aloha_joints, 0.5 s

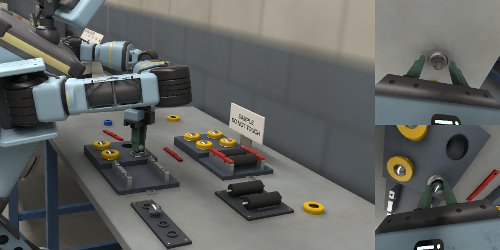R joints 129 17 -99 114 96 -81 138, 390 -17 59, -1 -1 -100, 67 74 -1, 29. L joints 120 66 -93 91 90 -88 26, 521 439 45, -1 0 -100, -1 100 0, 60. Torso joints 374. Base. Camera 53 -1456 564, 31 91 -28, 95 -31 6
[2.096, 1.150, -1.620, 1.595, 1.579, -1.543, 0.451, 0.54, 2.248, 0.296, -1.725, 1.992, 1.678, -1.418, 2.410, 0.26, 0.374, 0.000, 0.000, 0.000]

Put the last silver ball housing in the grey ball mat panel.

[2.099, 1.151, -1.612, 1.597, 1.580, -1.552, 0.451, 0.31, 2.254, 0.300, -1.716, 1.990, 1.688, -1.425, 2.406, 0.37, 0.374, 0.000, 0.000, 0.000]
